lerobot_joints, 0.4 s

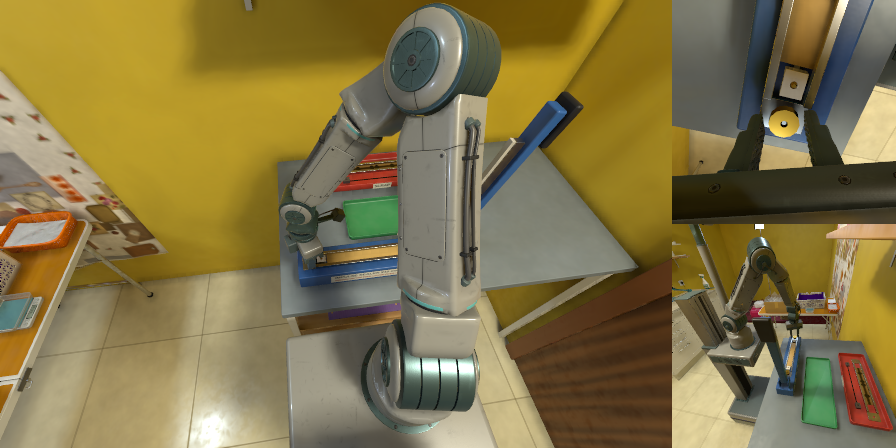R joints 10 35 43 134 -51 30 -35, 380 160 88, 0 0 -100, -95 -32 0, 36. Torso joints 578. Base. Head -8 54. Camera -4 139 759, 58 -8 -81, -14 -99 0
{"j1.pos": 10.2, "j2.pos": 34.5, "j3.pos": 42.6, "j4.pos": 133.7, "j5.pos": -51.2, "j6.pos": 29.6, "j7.pos": -34.5, "grip.pos": 33, "t1.pos": 577.5, "forward.pos": 0.0, "left.pos": 0.0, "turn_left.pos": 0.0, "pan.pos": -8.1, "tilt.pos": 54.0}

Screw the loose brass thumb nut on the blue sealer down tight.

{"j1.pos": 7.2, "j2.pos": 33.2, "j3.pos": 39.0, "j4.pos": 133.6, "j5.pos": -47.4, "j6.pos": 27.8, "j7.pos": -24.2, "grip.pos": 10, "t1.pos": 577.6, "forward.pos": 0.0, "left.pos": 0.0, "turn_left.pos": 0.0, "pan.pos": -8.1, "tilt.pos": 54.0}
